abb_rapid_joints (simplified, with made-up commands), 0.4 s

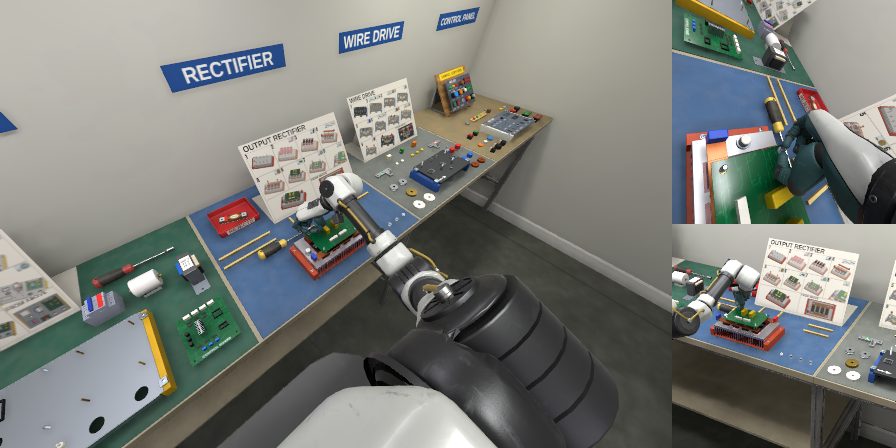R joints 19 30 90 60 -79 -46, 507 -316 82, 6 7 -100, 67 74 9, 1, tips 18 34 106, 19 56 107, 6 43 70, -10 40 63, -21 40 56. Torso joints 447. Base. Head -40 48. Camera 53 -56 699, 51 -43 -74, -64 -77 0
MoveAbsJ [18.8,29.5,89.8,59.9,-79.3,-45.7], v10, fine, tool0;
g_MoveTo 0.8;
Set_thumb [17.8,34.1,106.0];
Set_index [18.8,56.5,107.3];
Set_middle [6.4,43.4,70.1];
Set_ring [-9.9,40.4,62.6];
Set_little [-20.8,39.7,55.9];
Set_torso [447.4];
Set_base [0.0,0.0,0.0];
Set_head [-39.9,47.8];

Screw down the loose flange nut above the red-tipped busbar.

MoveAbsJ [9.0,18.6,102.9,19.0,-69.4,0.6], v500, fine, tool0;
g_MoveTo 0.0;
Set_thumb [18.5,43.9,101.5];
Set_index [20.2,47.9,102.7];
Set_middle [6.5,43.5,65.1];
Set_ring [-9.9,40.9,58.2];
Set_little [-21.1,40.3,52.7];
